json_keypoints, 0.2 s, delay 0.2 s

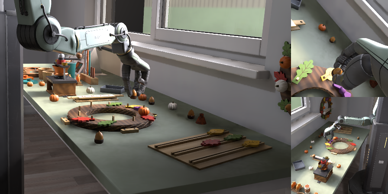R 14 552 89, 1 1 -100, 1 100 1, 16, tips 20 38 148, 31 73 150, 8 73 149, -14 51 68. Base. Camera 1035 -559 380, -64 74 -20, 75 66 5
{"arm": {"points": [13.4, 550.3, 208.5, 14.1, 533.7, 88.3, 14.6, 569.5, 88.7], "thumb": [19.6, 38.0, 148.2], "index": [30.9, 72.7, 149.6], "middle": [7.6, 73.2, 149.4], "ring": [-13.6, 51.3, 67.8]}, "base": [0.0, 0.0, 0.000]}

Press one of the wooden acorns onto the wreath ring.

{"arm": {"points": [2.9, 544.6, 205.6, 2.9, 534.5, 85.6, 3.2, 555.9, 85.7], "thumb": [20.4, 46.8, 146.0], "index": [30.2, 69.0, 148.4], "middle": [7.5, 68.5, 147.5], "ring": [-13.5, 50.5, 68.3]}, "base": [0.1, 0.0, 0.000]}
